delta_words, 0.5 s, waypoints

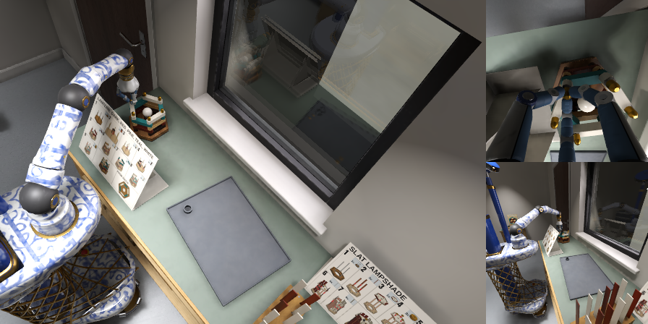R -332 1267 1112, 0 100 1, 100 0 9, 9, tips 0 -12 145, 11 6 145, -11 6 145. Base. Camera 1423, 13 83 54, 99 -15 0

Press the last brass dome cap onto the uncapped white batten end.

R up 13 tipnear 1 close 9t500505497i492496496m509495495 B500500500
